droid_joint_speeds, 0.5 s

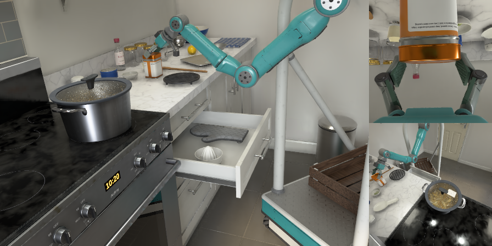R joints 51 41 90 -3 -82 3, 814 -647 1033, 44 -63 -64, 82 58 0, 81. Camera 1402 973 1385, -38 -83 -40, -89 45 -8

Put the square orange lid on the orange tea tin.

[0.00, -0.04, -0.02, 0.00, 0.07, 0.00, 0.26]
